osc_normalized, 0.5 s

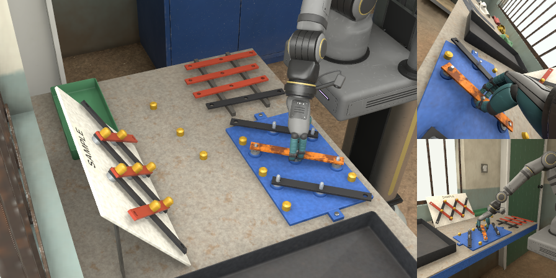R 382 319 34, 0 0 -100, 59 81 0, 14, tips 13 26 104, 21 53 106, 5 53 104. Base. Camera 907 1035 830, -31 -68 -66, -92 40 2

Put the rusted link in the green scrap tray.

[-0.003, -0.002, 0.098, 0.000, 0.000, 0.000, 0.99, 0.000, 0.000, 0.000, 0.000, 0.000, 0.000, 0.000, 0.000, 0.000, 0.000, 0.000, 0.000]
